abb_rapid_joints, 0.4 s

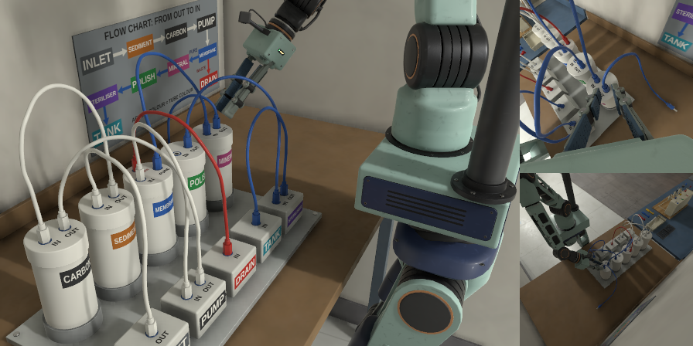R joints 60 27 36 127 47 38 -126, 456 -11 224, 33 59 -74, 87 -50 0, 26. Torso joints 432. Base. Camera -118 866 626, 43 -77 -48, -87 -49 1
MoveAbsJ [59.6,27.1,36.4,126.9,46.8,38.3,-126.2], vmax, fine, tool0;
g_MoveTo 26.3;
Set_torso [431.6];
Set_base [0.0,0.0,0.0];

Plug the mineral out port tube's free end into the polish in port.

MoveAbsJ [42.5,31.8,23.3,111.2,24.2,41.5,-107.7], vmax, fine, tool0;
Set_base [-0.1,0.2,0.0];
